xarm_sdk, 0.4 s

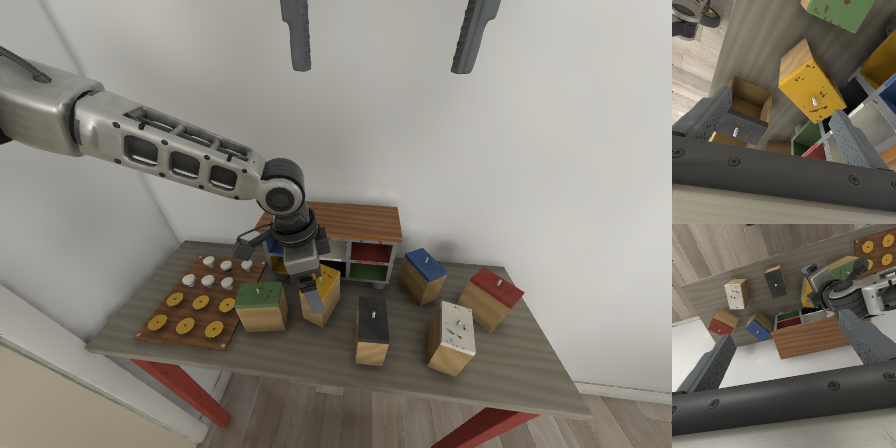R 341 15 526, 0 0 -100, 0 100 0, 110. L 394 100 175, 6 -14 -99, 94 33 1, 104. Base. Camera 125 14 531, 78 12 -62, 16 -99 0
right.set_servo_cartesian([340.7, 15.5, 526.1, 180.0, 0.0, 180.0])
right.set_gripper_position(850)
left.set_servo_cartesian([393.8, 100.2, 175.1, 179.4, 8.7, 109.1])
left.set_gripper_position(804)
base.move(0.0, 0.0, 0.0)

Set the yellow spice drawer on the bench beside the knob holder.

right.set_servo_cartesian([340.7, 15.4, 526.1, 179.9, 0.0, 180.0])
left.set_servo_cartesian([423.4, 99.8, 171.9, 178.4, 11.2, 141.7])
left.set_gripper_position(556)
